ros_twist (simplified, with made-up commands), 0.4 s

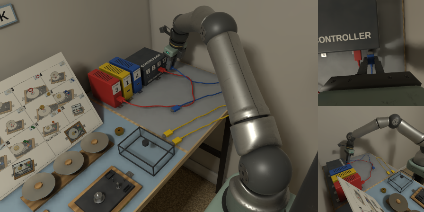R 631 -410 51, 29 1 -96, 0 -100 -1, 20. Base. Camera -43 452 725, 51 -58 -64, -78 -63 -5

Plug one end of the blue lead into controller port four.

twist: {linear: {x: 0.035, y: 0.000, z: 0.001}, angular: {x: 0.00, y: 0.00, z: 0.00}}
gripper: {position: 0.000}
cmd_vel: {linear: {x: 0.000, y: 0.000}, angular: {z: 0.000}}
